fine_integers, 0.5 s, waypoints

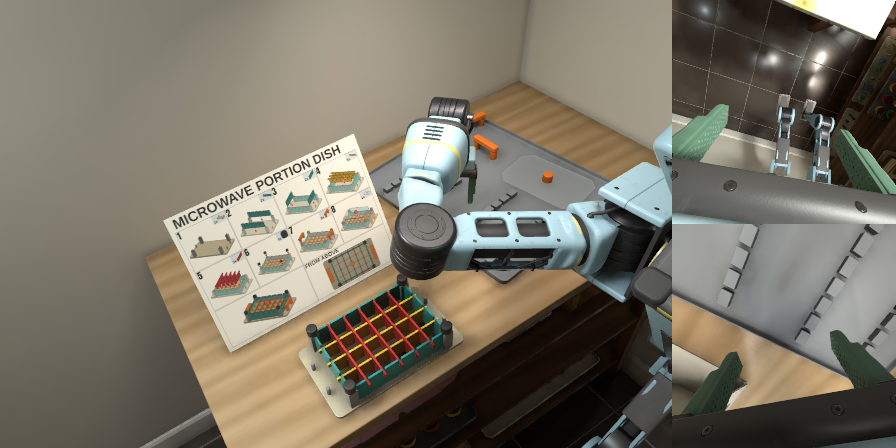R 110 -616 105, 1 0 -100, -68 73 0, 92. L 387 193 247, 0 0 -100, 0 -100 0, 110. Base. Camera 736 -4 905, -35 -62 -70, -80 59 -13
11031,-61591,10507,-11481,29149,10,9190,38667,19299,24744,31387,-4,-5,11000,0,0,0

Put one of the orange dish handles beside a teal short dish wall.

-5424,-69416,10517,-2276,31318,-52,9190,38668,19295,24750,31398,-4,-10,11000,6,7,0
